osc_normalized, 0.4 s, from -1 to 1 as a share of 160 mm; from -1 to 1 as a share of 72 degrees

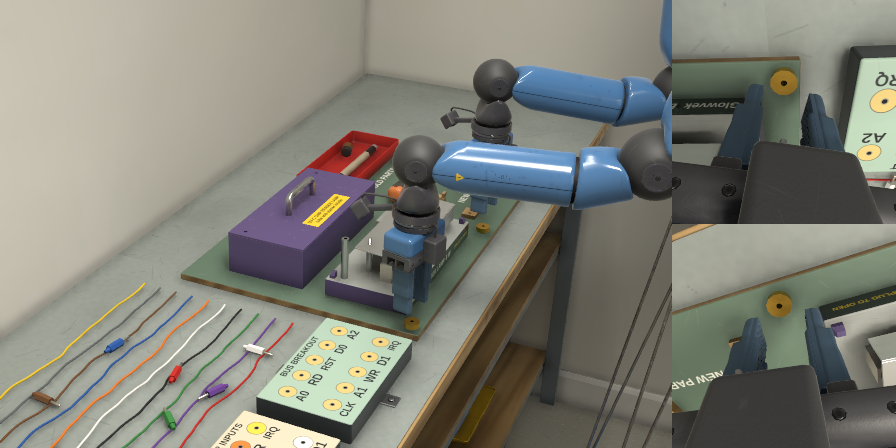R 365 -226 75, 0 0 -100, 60 80 0, 34. L 542 83 64, 0 0 -100, 67 74 0, 34. Base. Camera 788 1435 873, -9 -89 -45, -100 8 2

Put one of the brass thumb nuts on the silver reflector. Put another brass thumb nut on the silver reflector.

[-0.030, -0.020, -0.092, -0.001, -0.003, 0.078, 0.27, -0.021, 0.008, -0.026, 0.000, 0.000, 0.144, 0.29, 0.000, 0.000, 0.000]
